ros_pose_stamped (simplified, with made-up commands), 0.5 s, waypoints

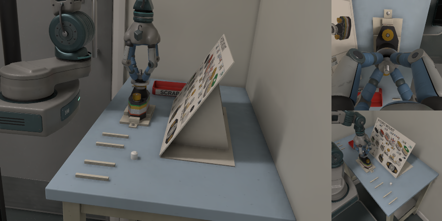R 363 131 142, 0 0 -100, -70 71 0, 27, tips 0 -23 158, 22 0 158, 0 23 158, -23 0 158. Base. Camera 476 -888 430, -2 93 -37, 100 5 7
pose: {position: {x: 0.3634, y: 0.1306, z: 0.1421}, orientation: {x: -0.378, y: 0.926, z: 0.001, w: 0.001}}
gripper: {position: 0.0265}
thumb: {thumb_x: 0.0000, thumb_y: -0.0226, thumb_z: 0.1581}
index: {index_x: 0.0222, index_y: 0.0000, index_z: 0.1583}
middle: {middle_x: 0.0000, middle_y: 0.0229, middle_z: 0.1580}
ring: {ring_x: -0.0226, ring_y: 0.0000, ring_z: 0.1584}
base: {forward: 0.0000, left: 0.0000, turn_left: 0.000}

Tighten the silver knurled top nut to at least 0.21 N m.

pose: {position: {x: 0.3633, y: 0.1307, z: 0.1418}, orientation: {x: 0.159, y: 0.987, z: 0.000, w: 0.001}}
gripper: {position: 0.0086}
thumb: {thumb_x: 0.0000, thumb_y: -0.0007, thumb_z: 0.1468}
index: {index_x: -0.0074, index_y: 0.0000, index_z: 0.1397}
middle: {middle_x: 0.0000, middle_y: -0.0080, middle_z: 0.1398}
ring: {ring_x: 0.0080, ring_y: 0.0000, ring_z: 0.1398}
base: {forward: 0.0001, left: 0.0000, turn_left: 0.000}
